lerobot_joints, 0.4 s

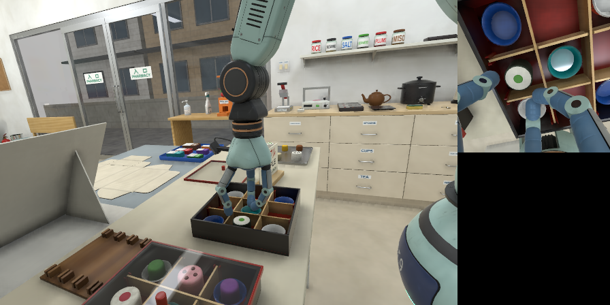R joints 7 21 130 2 22 127, 349 -42 73, 0 0 -100, -71 -71 0, 29, tips 0 -52 147, 7 3 146, -7 3 146. Torso joints 290. Base. Camera 206 392 320, 38 -88 -27, -92 -38 -7
{"j1.pos": 6.5, "j2.pos": 20.9, "j3.pos": 130.1, "j4.pos": 2.0, "j5.pos": 22.4, "j6.pos": 126.6, "grip.pos": 20, "thumb_x.pos": 0.0, "thumb_y.pos": -52.4, "thumb_z.pos": 146.8, "index_x.pos": 6.9, "index_y.pos": 2.8, "index_z.pos": 146.1, "middle_x.pos": -6.8, "middle_y.pos": 2.8, "middle_z.pos": 145.9, "t1.pos": 289.8, "forward.pos": 0.0, "left.pos": 0.0, "turn_left.pos": 0.0}

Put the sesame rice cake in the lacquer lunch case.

{"j1.pos": 12.6, "j2.pos": 11.1, "j3.pos": 127.3, "j4.pos": 2.9, "j5.pos": 35.4, "j6.pos": 115.6, "grip.pos": 19, "thumb_x.pos": 0.0, "thumb_y.pos": -52.5, "thumb_z.pos": 146.8, "index_x.pos": 5.8, "index_y.pos": 3.0, "index_z.pos": 145.4, "middle_x.pos": -5.0, "middle_y.pos": 2.9, "middle_z.pos": 145.2, "t1.pos": 289.8, "forward.pos": -0.1, "left.pos": -0.1, "turn_left.pos": 0.0}
